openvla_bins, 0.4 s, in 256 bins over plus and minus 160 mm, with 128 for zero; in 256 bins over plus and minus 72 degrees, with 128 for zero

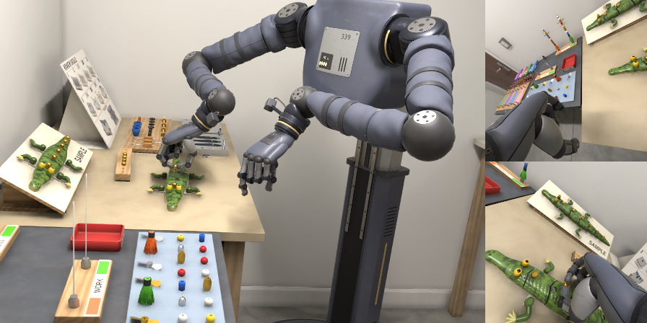R -183 21 1497, -13 95 29, -99 -11 -7, 3, tips 18 34 106, 19 57 108, 7 45 63, -10 43 56, -22 42 51. L 32 60 1263, -9 95 29, 80 -11 58, 34, tips 15 -13 124, 15 -80 125, 6 -43 74, -10 -41 66, -21 -39 60. Base. Camera 527, 9 -95 -29

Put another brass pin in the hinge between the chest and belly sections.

132 140 125 129 128 129 0 128 128 128 128 128 128 128 128 128 128 128 128 128 128 128 128 128 128 128 128 128 90 128 128 128 128 128 128 128 128 128 128 128 128 128 128 128 128 128 128
